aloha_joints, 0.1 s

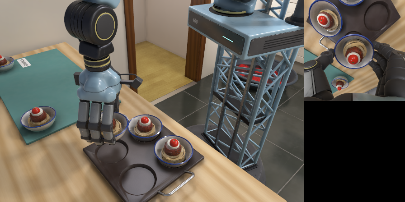R joints -18 38 7 113 -8 30 -27, 616 239 111, 0 0 -100, 55 84 0, 105, tips 0 -66 176, 30 53 178, 0 62 178, -30 54 178. Torso joints 589. Base. Camera 694 754 552, -31 -75 -59, -92 39 -1
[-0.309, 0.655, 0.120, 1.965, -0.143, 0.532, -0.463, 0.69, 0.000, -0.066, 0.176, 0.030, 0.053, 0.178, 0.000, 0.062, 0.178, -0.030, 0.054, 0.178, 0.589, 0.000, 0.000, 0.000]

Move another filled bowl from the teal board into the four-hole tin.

[-0.308, 0.665, 0.120, 1.963, -0.143, 0.524, -0.463, 0.59, 0.000, -0.056, 0.176, 0.030, 0.048, 0.178, 0.000, 0.058, 0.178, -0.030, 0.048, 0.178, 0.589, 0.000, 0.000, 0.000]
